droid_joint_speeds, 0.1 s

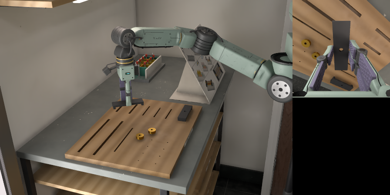R joints 29 110 -87 70 -71 100 19, 818 83 126, -1 0 -100, 40 -92 0, 34. Torso joints 616. Base. Camera 529 1261 690, 16 -89 -42, -99 -16 -3

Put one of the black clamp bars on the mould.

[-0.04, -0.02, -0.01, -0.11, 0.03, 0.05, -0.08, 0.99, 0.000, 0.000, 0.000, 0.00]
